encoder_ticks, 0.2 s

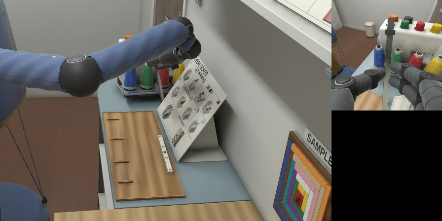R joints 102 35 -89 88 -63 61 134, 748 8 240, -46 72 -53, 85 53 -1, 5, tips 0 -14 176, 15 14 178, -15 14 177. Torso joints 469. Base. Camera 785 -1751 905, 1 90 -45, 100 3 8
3204,2451,1041,3051,1335,2737,3570,5,0,-14,176,15,14,178,-15,14,177,469,0,0,2048

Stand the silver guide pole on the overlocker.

3112,2495,1154,3105,1424,2655,3716,0,0,14,161,15,-11,166,-15,-9,166,468,0,0,2048
